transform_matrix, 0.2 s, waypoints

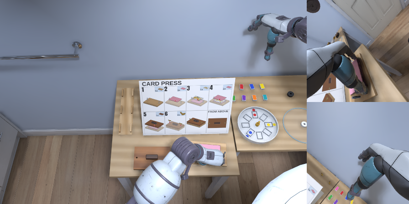R 702 -329 1216, 13 7 -99, 99 5 14, 119, tips 21 -14 152, 30 130 154, 6 130 155. L 393 -74 840, 27 -10 -96, 29 96 -2, 73, tips 21 6 153, 22 -120 156, 9 -55 78. Base. Camera 86 199 1991, 50 -7 -87, -21 -98 -4
right matrix: -0.057 0.989 0.135 0.702 0.996 0.047 0.073 -0.329 0.066 0.138 -0.988 1.216; gripper: 0.119; thumb: 0.021 -0.014 0.152; index: 0.030 0.130 0.154; middle: 0.006 0.130 0.155
left matrix: -0.918 0.288 0.272 0.393 0.270 0.958 -0.101 -0.074 -0.290 -0.019 -0.957 0.840; gripper: 0.073; thumb: 0.021 0.006 0.153; index: 0.022 -0.120 0.156; middle: 0.009 -0.055 0.078
base: 0.000 0.000 0.000

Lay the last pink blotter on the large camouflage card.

right matrix: -0.057 0.989 0.134 0.702 0.996 0.047 0.073 -0.329 0.066 0.138 -0.988 1.216
left matrix: -0.918 0.288 0.273 0.393 0.271 0.957 -0.101 -0.074 -0.290 -0.019 -0.957 0.840; gripper: 0.059; thumb: 0.021 0.005 0.154; index: 0.022 -0.118 0.156
